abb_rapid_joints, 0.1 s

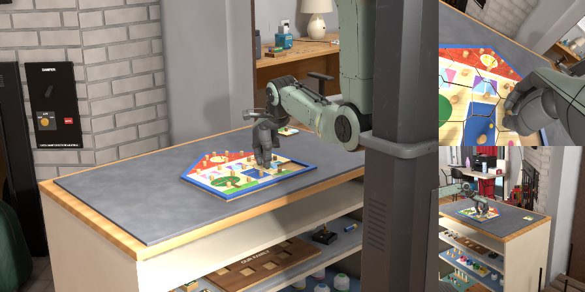R joints 9 -11 108 -8 -61 13, 504 -71 43, 0 0 -100, 94 -34 0, 13, tips 19 41 149, 31 72 150, 9 74 150, -13 49 76. Torso joints 797. Base. Camera -801 851 615, 82 -48 -31, -52 -85 -5
MoveAbsJ [8.8,-10.6,108.2,-7.7,-61.4,12.7], vmax, fine, tool0;
g_MoveTo 13.3;
Set_thumb [18.9,40.5,149.2];
Set_index [30.9,72.2,150.5];
Set_middle [8.5,73.6,150.3];
Set_ring [-13.3,48.5,76.3];
Set_torso [796.9];
Set_base [0.0,0.0,0.0];

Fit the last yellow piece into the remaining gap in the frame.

g_MoveTo 16.3;
Set_thumb [19.0,39.1,149.2];
Set_index [31.1,73.5,150.5];
Set_middle [8.5,73.6,149.3];
Set_ring [-13.3,48.5,79.0];
Set_base [-0.2,0.0,0.0];
